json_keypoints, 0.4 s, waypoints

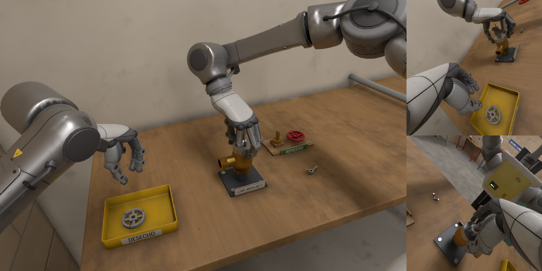R 535 43 126, 1 -1 -100, -95 -32 -1, 54, tips 13 16 134, 26 86 135, 6 86 136, -11 43 71. L 504 325 152, 0 -1 -100, -78 63 -1, 25, tips 15 -30 135, 25 -71 135, 7 -71 135, -11 -43 71. Base. Camera 57 262 510, 81 -20 -55, -29 -96 -7
{"right": {"points": [533.1, 44.2, 246.0, 569.6, 55.1, 126.4, 499.7, 31.7, 125.6], "thumb": [12.9, 15.9, 134.4], "index": [26.1, 85.9, 135.4], "middle": [6.3, 85.7, 135.8], "ring": [-10.8, 43.3, 71.1]}, "left": {"points": [503.9, 325.5, 272.4, 486.6, 338.6, 152.3, 521.4, 310.7, 152.5], "thumb": [15.2, -30.2, 134.5], "index": [25.5, -71.1, 135.4], "middle": [7.1, -70.8, 135.0], "ring": [-10.7, -43.1, 71.5]}, "base": [0.0, 0.0, 0.000]}

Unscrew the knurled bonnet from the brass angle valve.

{"right": {"points": [534.4, 42.1, 246.2, 563.1, 19.1, 126.3, 506.2, 65.3, 126.2], "thumb": [12.8, 16.3, 134.4], "index": [26.1, 85.7, 135.4], "middle": [6.3, 85.6, 135.8], "ring": [-10.8, 43.3, 71.2]}, "left": {"points": [504.0, 325.1, 272.4, 486.5, 338.4, 152.3, 521.6, 310.2, 152.5], "thumb": [15.2, -29.9, 134.7], "index": [25.4, -71.2, 135.3], "middle": [7.0, -70.8, 135.0], "ring": [-10.7, -43.0, 71.5]}, "base": [0.1, -0.2, 0.000]}
